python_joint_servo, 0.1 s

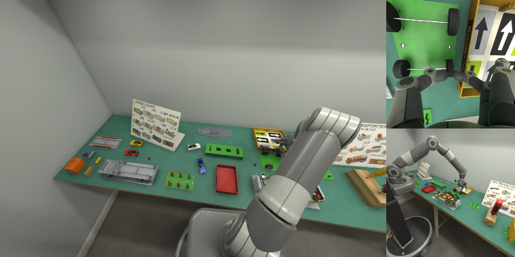R joints 38 49 -3 82 -4 51 -57, 583 -416 47, 12 -1 -99, 99 -6 12, 9, tips 0 -17 158, 30 107 171, 0 15 160, -30 109 168. Torso joints 741. Base. Camera 21 163 812, 70 5 -71, 8 -100 0
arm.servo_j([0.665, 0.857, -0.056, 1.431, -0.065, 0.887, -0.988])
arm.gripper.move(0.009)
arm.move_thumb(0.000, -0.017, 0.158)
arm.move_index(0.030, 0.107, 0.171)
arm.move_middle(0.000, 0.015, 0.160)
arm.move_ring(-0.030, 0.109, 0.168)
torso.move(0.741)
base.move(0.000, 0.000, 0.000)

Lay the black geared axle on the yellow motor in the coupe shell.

arm.servo_j([0.665, 0.854, -0.056, 1.432, -0.066, 0.889, -0.989])
arm.gripper.move(0.000)
arm.move_thumb(0.000, -0.010, 0.154)
arm.move_index(0.030, 0.109, 0.170)
arm.move_middle(0.000, 0.002, 0.153)
arm.move_ring(-0.030, 0.101, 0.173)
